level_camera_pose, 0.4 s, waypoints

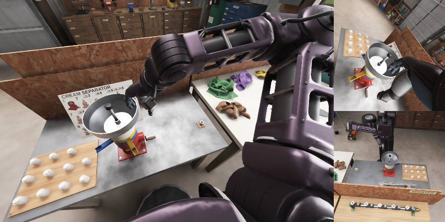R -85 271 236, -1 100 1, -89 -1 45, 60, tips 12 3 104, 20 75 105, 5 75 105, -9 33 55, -18 33 50. Base. Head -18 50. Camera 683, 0 77 64, 100 0 0
R479568309499600501411499545060t500500500i500500500m500500500r500500500l500500500 B500500500 E500500

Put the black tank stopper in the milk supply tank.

done
